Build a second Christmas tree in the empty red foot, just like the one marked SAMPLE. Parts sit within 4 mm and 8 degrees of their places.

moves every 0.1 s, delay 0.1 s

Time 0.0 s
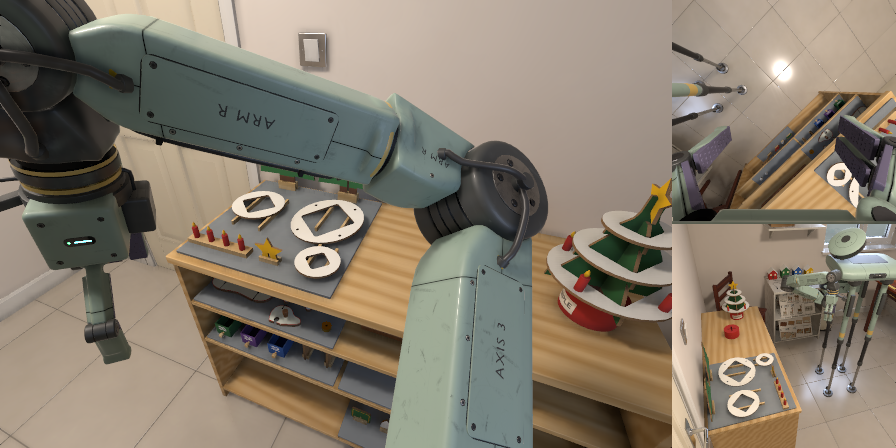C533 R444562310484599506460488591120e535538321 E530534

hold
E491500
E467500
E433500
E398500
E373500
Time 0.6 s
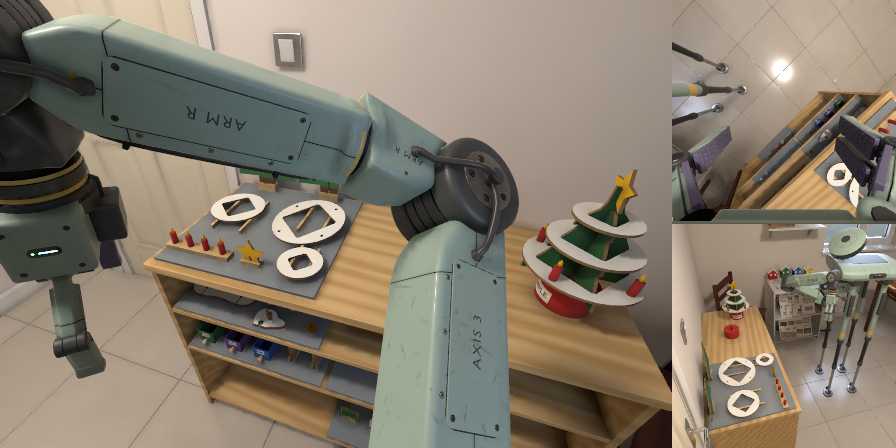C533 R436562303484599504451488586120e525538324 E524534

E360500
E362500
E381500
E413500
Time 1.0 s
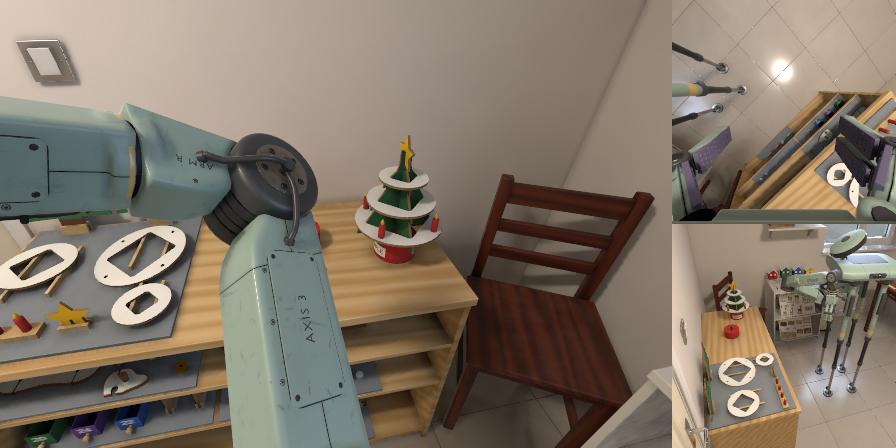C533 R407562260484599495413488549120e473538323 E493534

hold
hold
hold
hold
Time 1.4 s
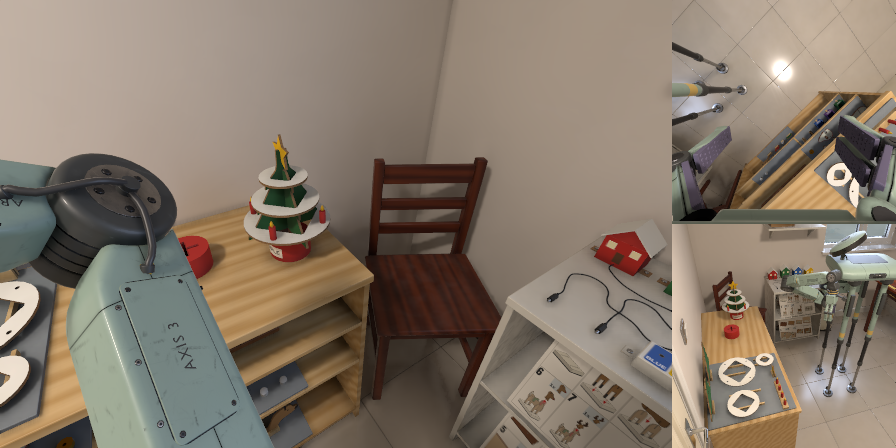C533 R402562231486599491403488521120e447538311 E476534

hold
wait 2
E505503
E526514
E554529
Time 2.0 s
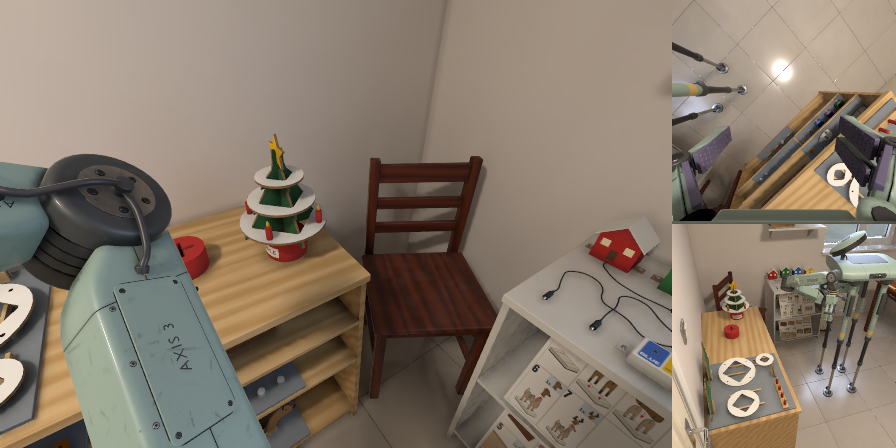C533 R402562231486599491403488521120e447538311 E476535

E576541
E579542
E560532
hold
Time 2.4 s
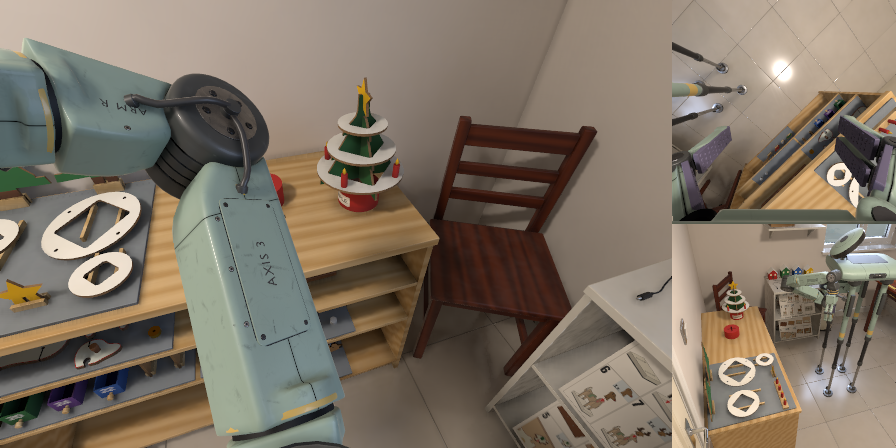C542 R407559260484599495413488547120e472535325 E493543

hold
hold
hold
hold
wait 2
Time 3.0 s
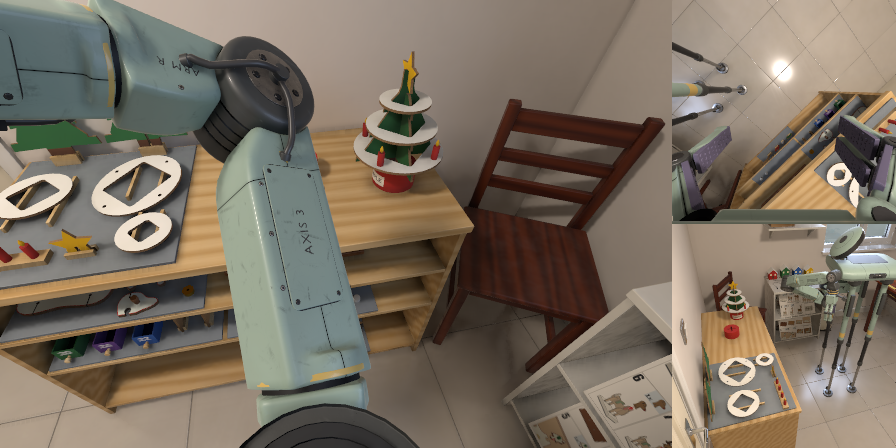C544 R409558268484599496417488554120e479534327 E497546

R500496500e500496500
R500488500e500488500
R500480500e500480500
R500476500e500476500
R500476500e500476500
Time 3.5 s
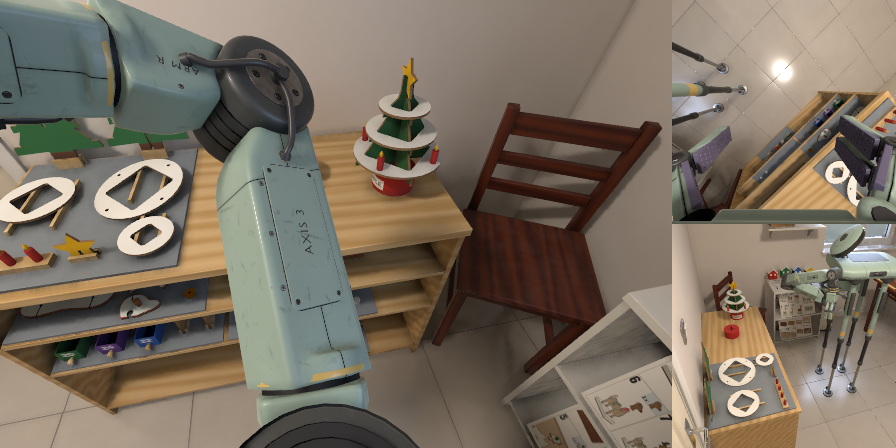C544 R409558268484599496417488554120e479534327 E497546

R500480500e500479500
R500488500e500487500
R500496500
hold
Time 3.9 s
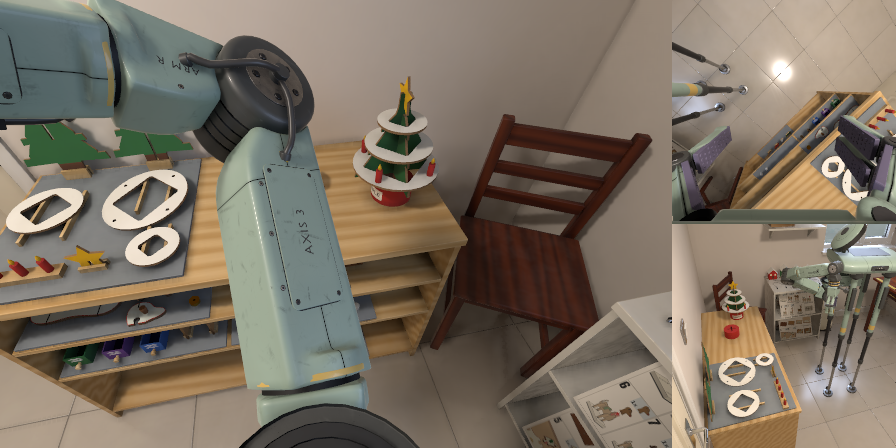C544 R409558268484599496417488554120e479534327 E497546

hold
hold
R500500500
B500501500
B502504501
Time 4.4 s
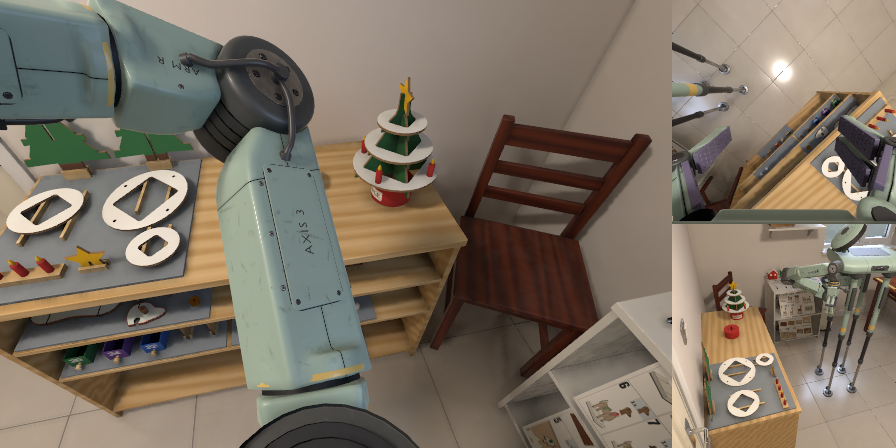C544 R409558268484599496417488554120e479534327 E497546

B504509502
B506513503
B508518503
B510522504
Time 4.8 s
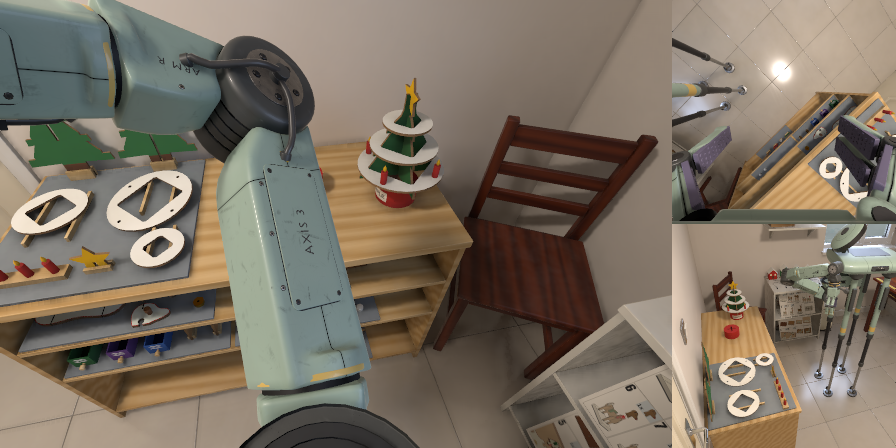C544 R409558268484599496417488554120e479534327 E497546

B511526505
B512529507
B514533507
B515535507
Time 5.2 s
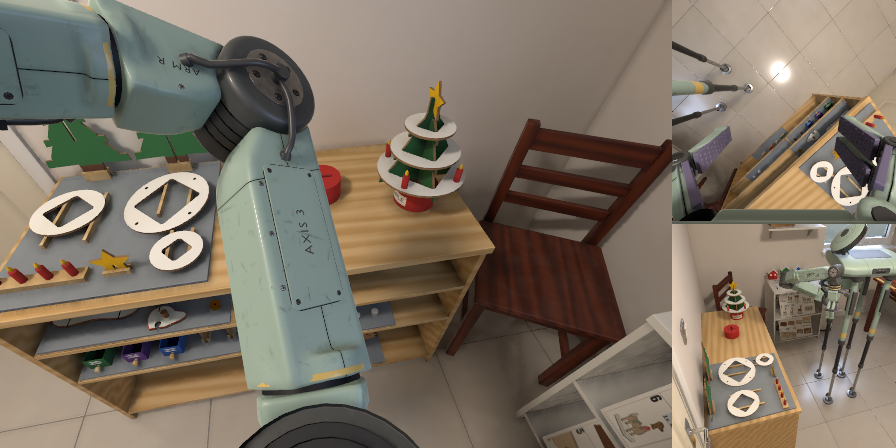C544 R409558268484599496417488554120e479534327 E497546

B517538508
B518541509
B518543509
B519545509
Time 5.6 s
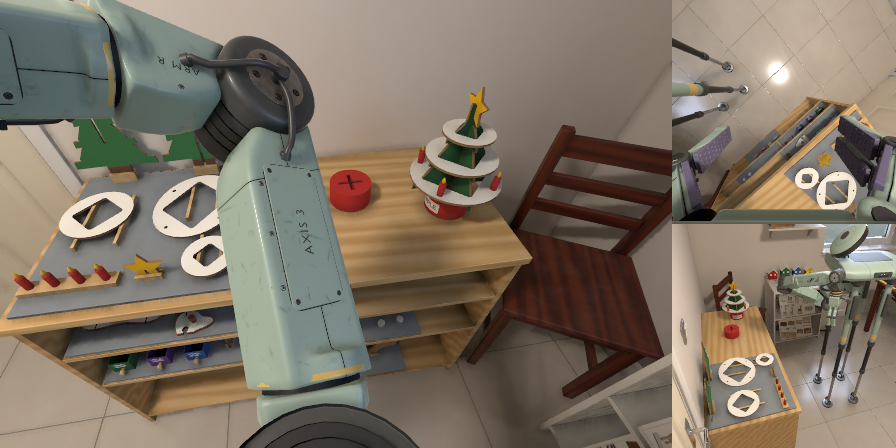C544 R409558268484599496417488554120e479534327 E497546

B519545509
B521547510
B520547510
B520546510
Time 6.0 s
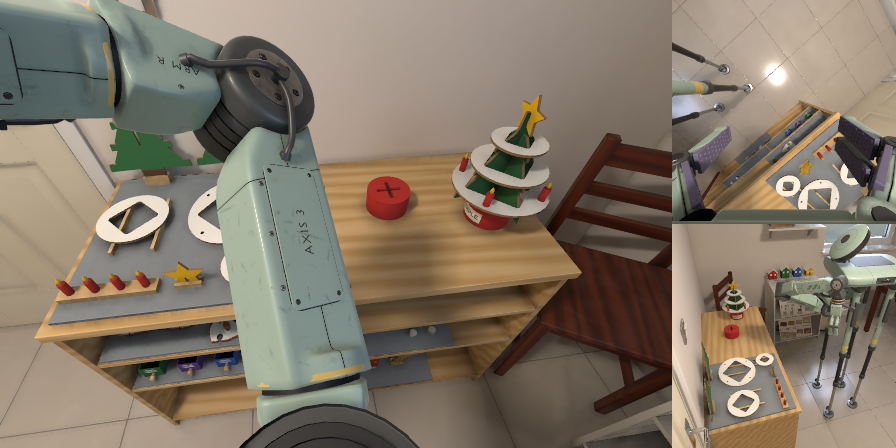C544 R409558268484599496417488554120e479534327 E497546

B520546509
B520546509
B519544509
B518541509
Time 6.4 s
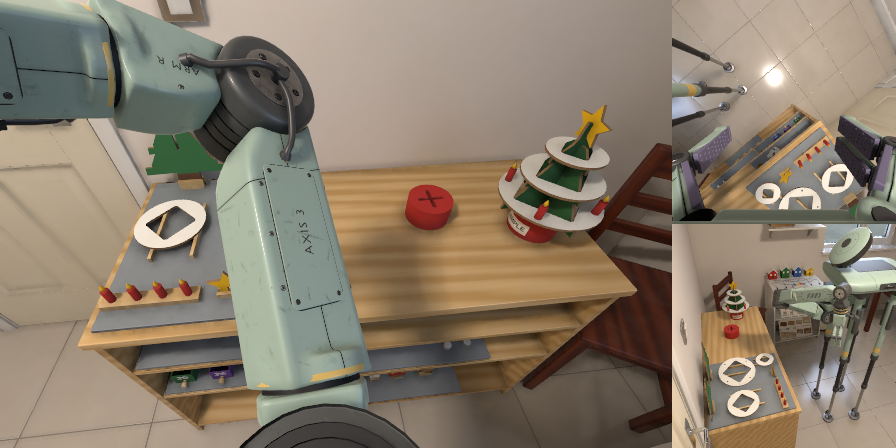C544 R409558268484599496417488554120e479534327 E497546

B517539508
B516538508
B514534507
B513531507
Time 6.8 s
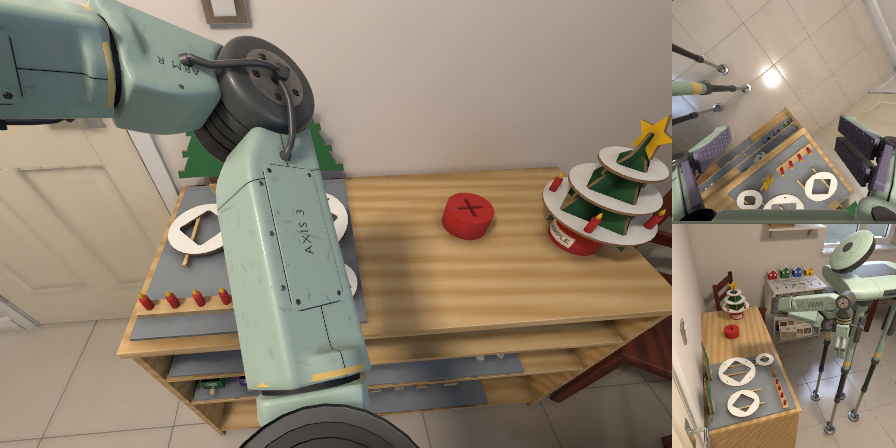C544 R409558268484599496417488554120e479534327 E497546

B512527506
B511524505
B509520504
B507515503
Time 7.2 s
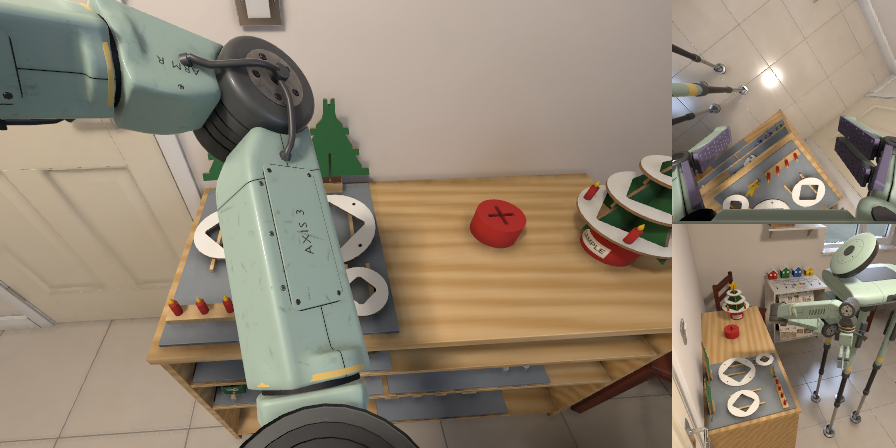C544 R409558268484599496417489554120e480534327 E497546

B505511502
B503507501
hold
hold
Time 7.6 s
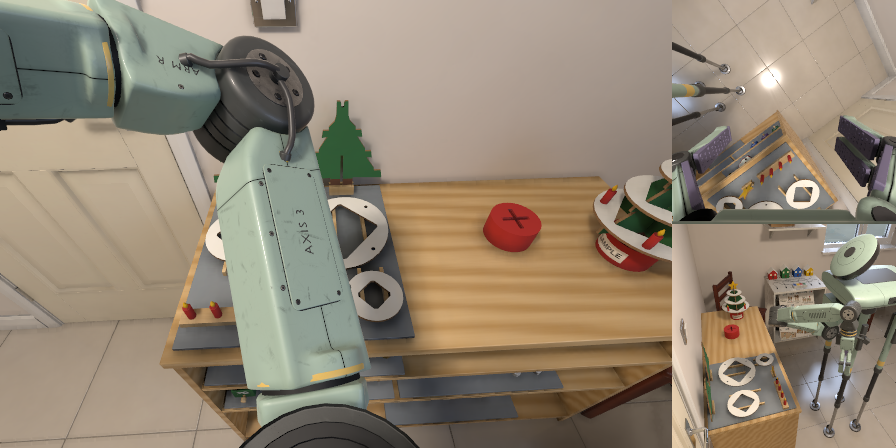C544 R409558268484599496417488554120e479534327 E497546

hold
hold
hold
R501501504499502500496
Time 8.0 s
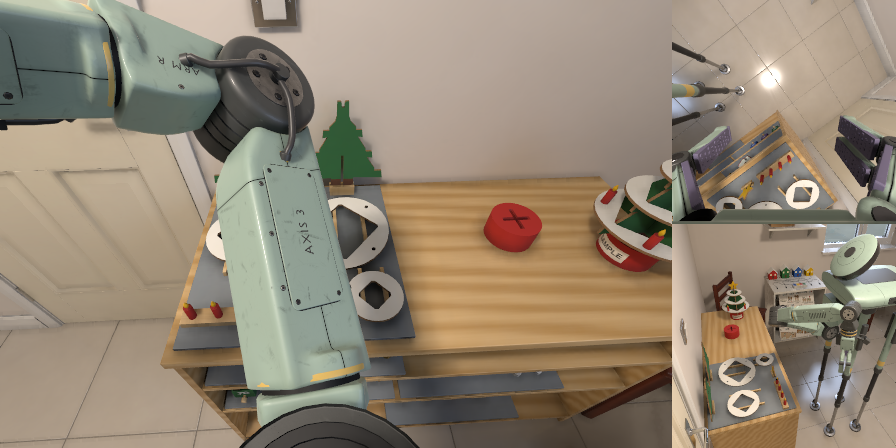C544 R409558268484599496417488554120e479534327 E497546

R503502510499505501500
R506505520498510502500
R508507528497515502500
R509508534496518502500
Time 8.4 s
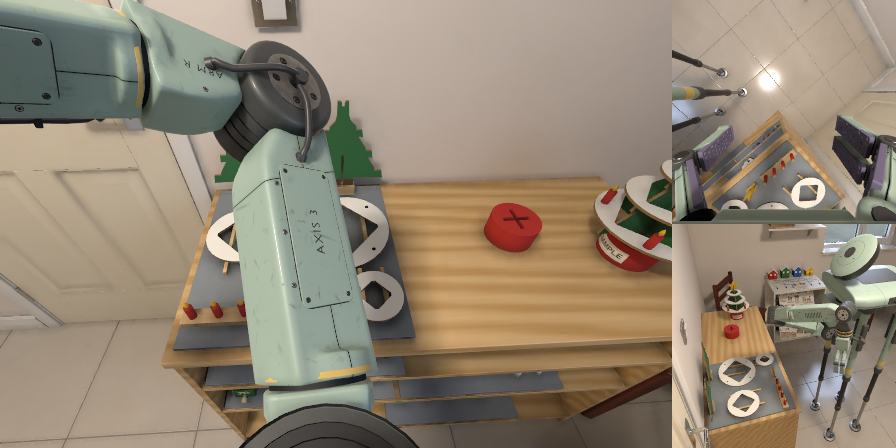C544 R411559274482598496423488563116e483536329 E497546

R509508535496518503500
R510509535496518503500
R510509535497518503500
R510508536497519504500
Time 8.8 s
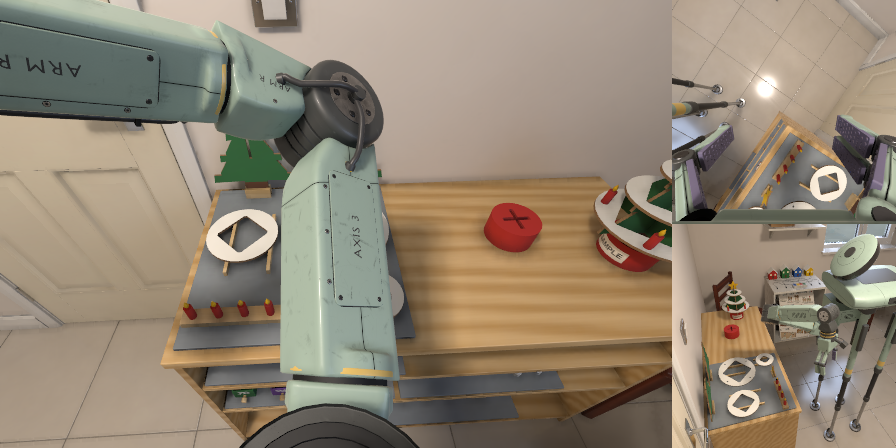C544 R415563288477597495442490581116e497541333 E497546

R510508536498519504500
R510509536498519504500e530514502
R510509536497519504500
R510509536497518504500
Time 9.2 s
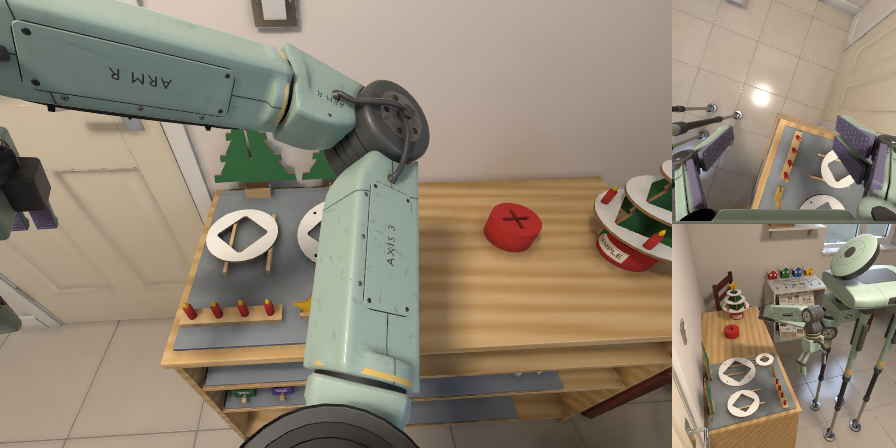C544 R419567303470595499467491594116e511546334 E497546

R510508536498518504500
R510508535499519504500
R510508536499519505500
R510509536500518505500
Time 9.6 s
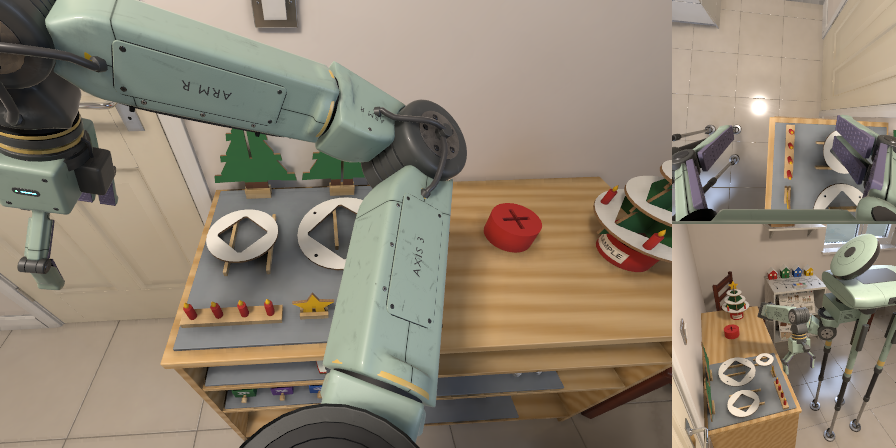C544 R423570318465594504493493600116e522551333 E497546

R510509537500519505500
R510508535500519504500
R510508535501519505500e517509495
R510508536501518505500
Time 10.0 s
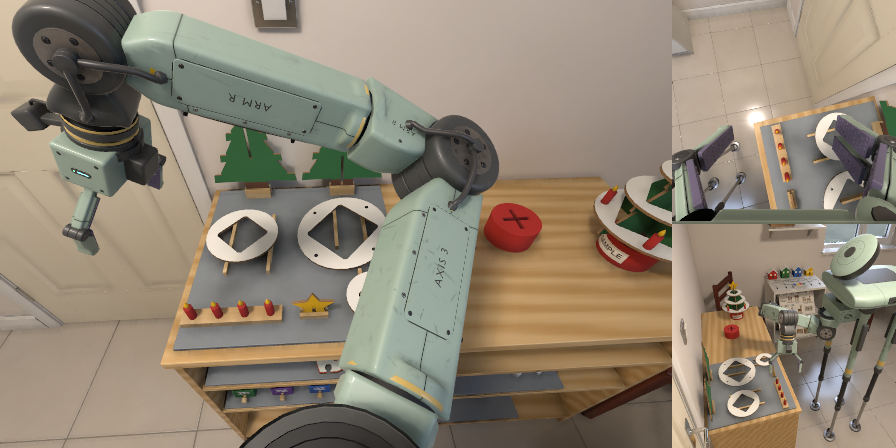C544 R427574332461591513520494598116e532555331 E497546

R511509537501519505500
R510508536501519505500
R510508536502519505500
R510508536502518504500
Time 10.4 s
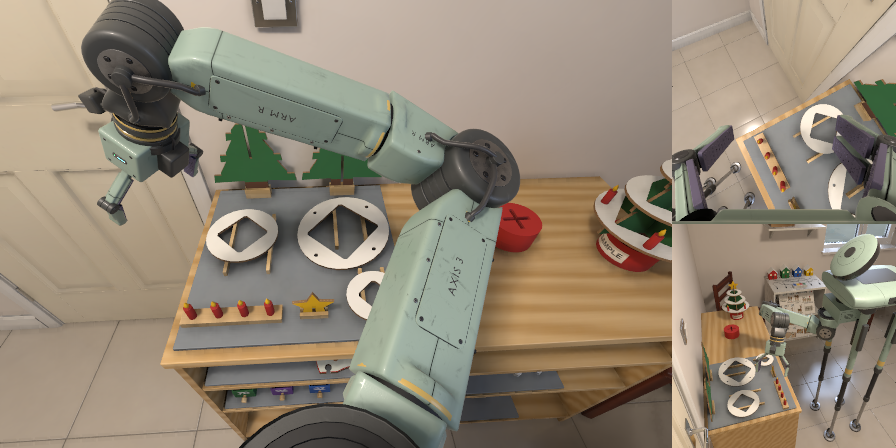C544 R431577348460588525546496589116e538558329 E497546

R511508536503518504500
R511509536503519504500
R511509536503519504500
R510508536503518504500e501504500
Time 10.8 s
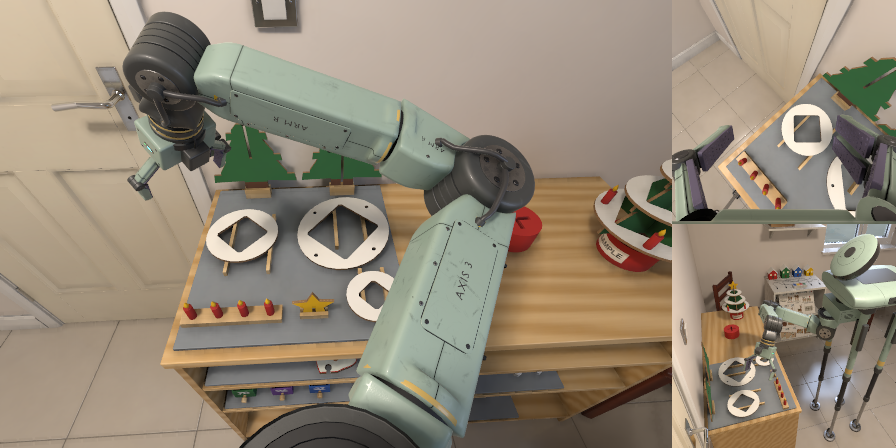C544 R435581363463585538568496573116e542559328 E497546

R511508536504518504500e501504500
R511508536504519504500e499503501
R511508536504519503500
R510508536505519503500
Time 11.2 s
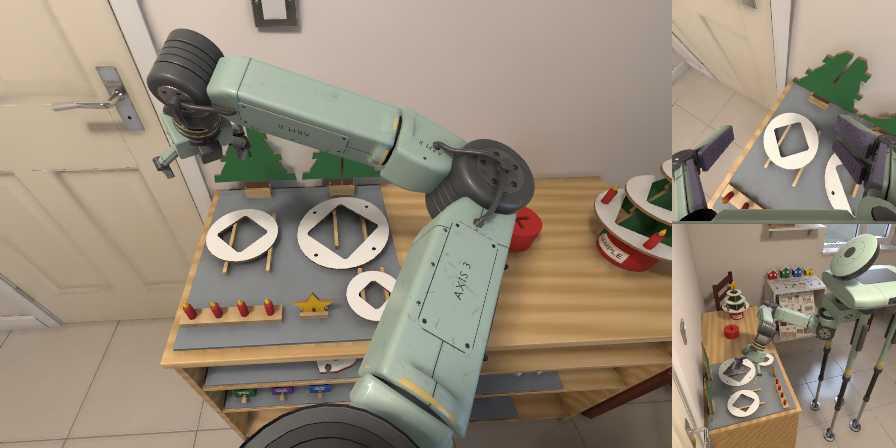C544 R440584378470581551585498553116e542561328 E497546

R510508535505519503500
R511508535505519502500
R511508535505518502500
R511508535505518502500
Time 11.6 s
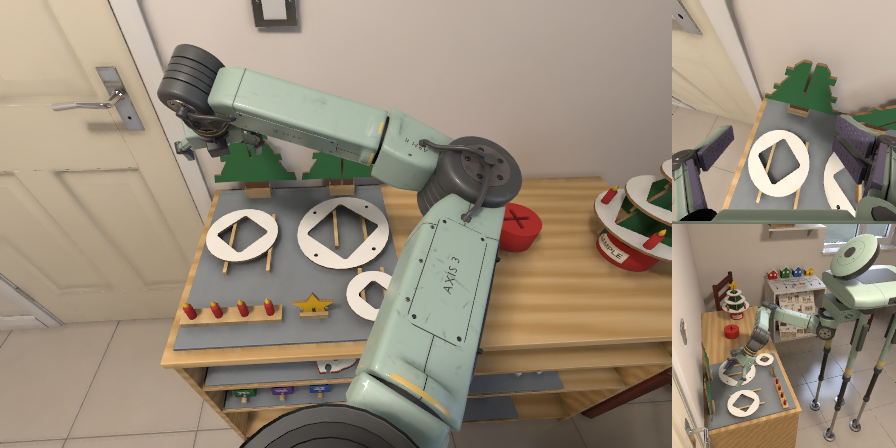C544 R444587392483577562596499529116e539560329 E497546

R510508532504517502500
R507506524503513501500
R504503515503508500500
R502501507502504500500
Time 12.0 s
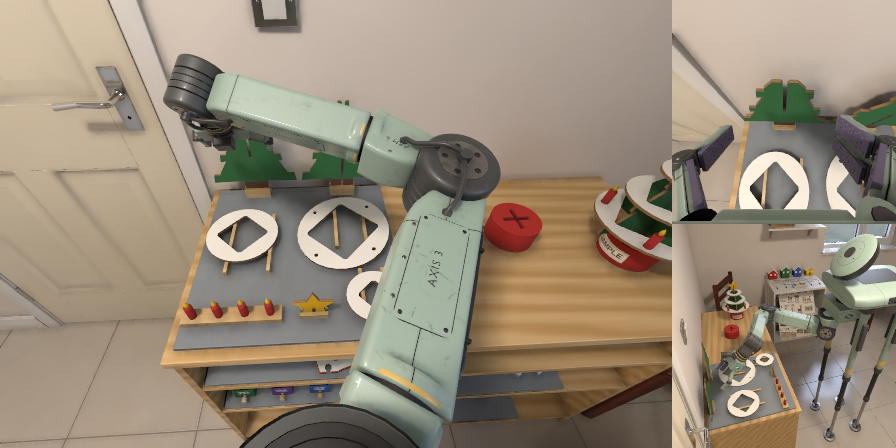C544 R447590404495573568600500508116e535561331 E497546

R501500502
hold
hold
R499502504
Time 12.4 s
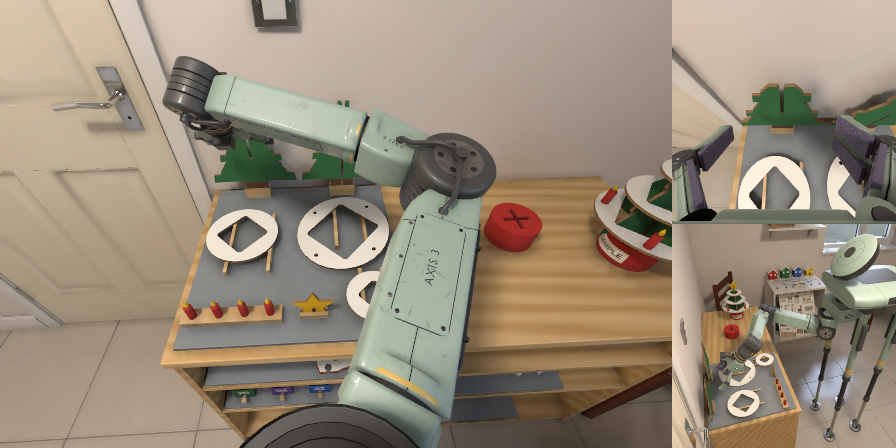C544 R448590405496573569600500506116e534561332 E497546

R498505509
R497511517499499500500
R496514522
R497515524
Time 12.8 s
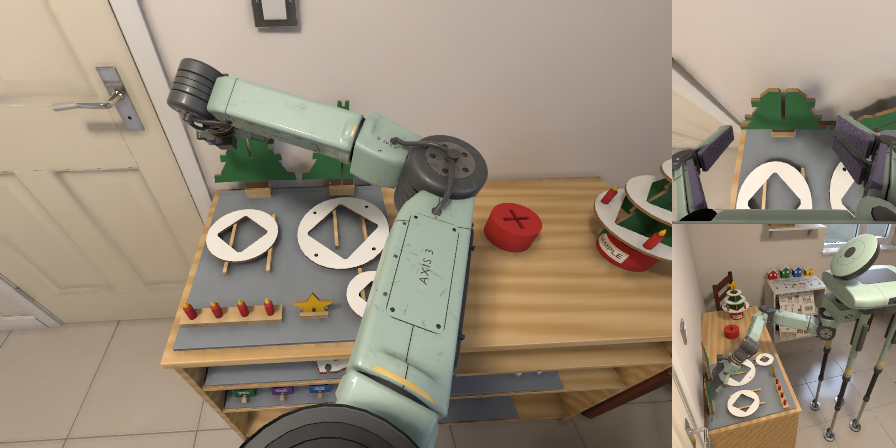C544 R447593410496573568600500506116e532562333 E497546

R497515523
R498515518
R499513513
R499509508
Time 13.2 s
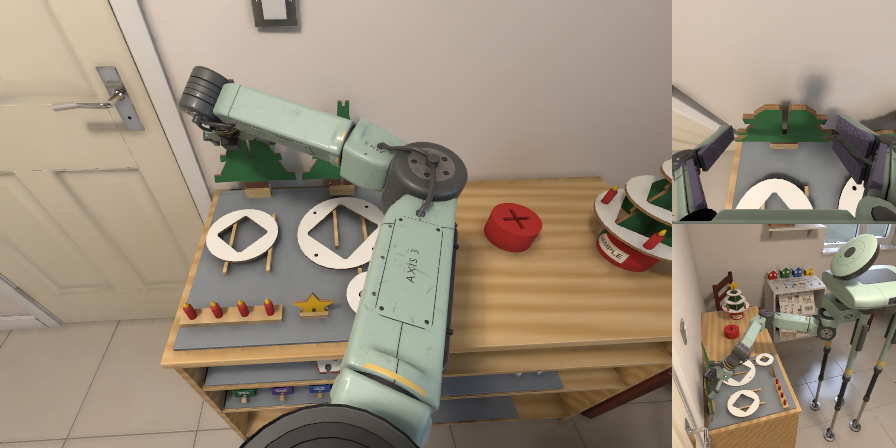C544 R446599419496573568600500506116e528566335 E497546

R499505505
R500502503500500500500
hold
hold
